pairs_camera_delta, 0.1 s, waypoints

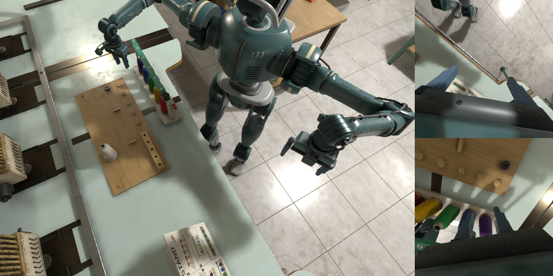R -430 -377 1179, -2 45 89, -88 -43 19, 44. L 297 75 738, -3 45 89, 85 48 -22, 110. Base. Camera 1068, 3 -46 -89

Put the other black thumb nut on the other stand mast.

R: position x=-21 y=+12 z=+16 rotation rx=+0.2 ry=-6.4 rz=-12.6 | L: position x=+0 y=+0 z=+0 | base forward=+0 left=-1 turn_left=+0.0
